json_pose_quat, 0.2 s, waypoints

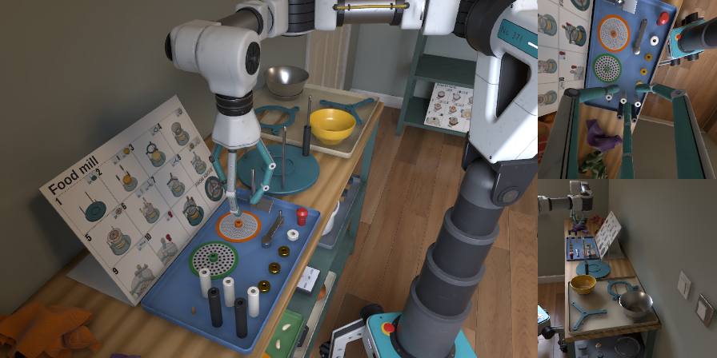R 549 35 210, -1 -1 -100, -69 73 0, 35, tips 0 -24 199, 21 12 199, -21 12 199. Base. Camera 574 624 717, -11 -79 -61, -99 13 1
{"arm": {"position": [0.549, 0.035, 0.210], "rotation": [0.007, 0.371, -0.929, 0.000], "gripper": 0.035, "thumb": [0.000, -0.024, 0.199], "index": [0.021, 0.012, 0.199], "middle": [-0.021, 0.012, 0.199]}, "base": [0.000, 0.000, 0.000]}

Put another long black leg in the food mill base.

{"arm": {"position": [0.602, 0.136, 0.185], "rotation": [0.002, 0.376, -0.927, -0.002]}}
